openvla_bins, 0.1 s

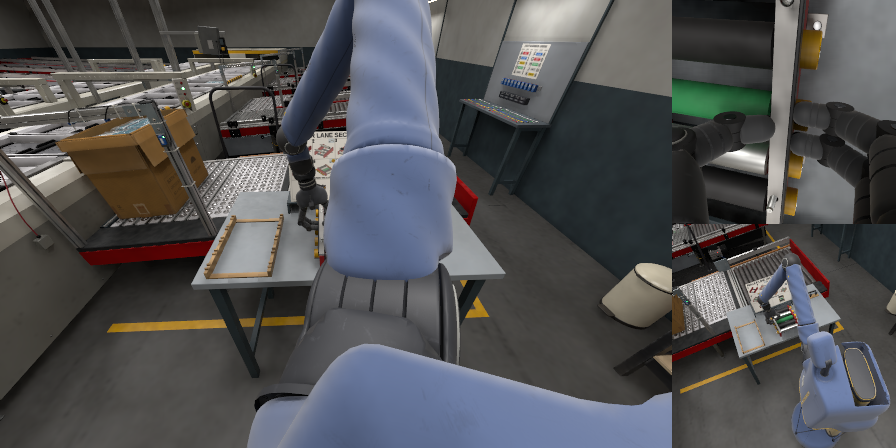R -59 9 950, 20 78 59, -98 20 7, 13, tips 0 -19 158, 15 16 159, -15 16 160. Base. Head -74 37. Camera 654, 0 -80 -60

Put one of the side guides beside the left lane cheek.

128 128 128 128 128 128 0 128 125 131 128 131 130 128 130 129 128 128 128 128 128
